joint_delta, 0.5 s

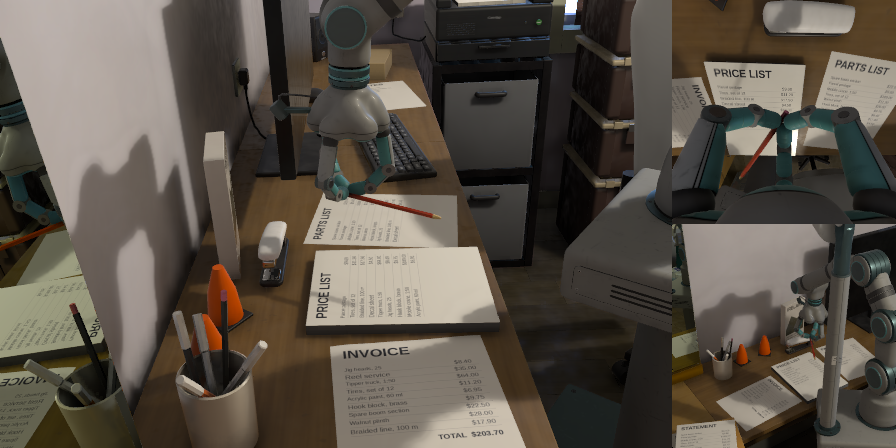R joints -35 5 26 95 0 51 117, 490 243 144, 5 3 -100, 15 -99 -2, 4, tips 0 -15 160, 9 6 161, -9 5 161. Camera -105 968 590, 58 -67 -47, -78 -63 -5

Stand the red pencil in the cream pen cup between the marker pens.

R433346494599501399447496t500503498i497497497m504497496
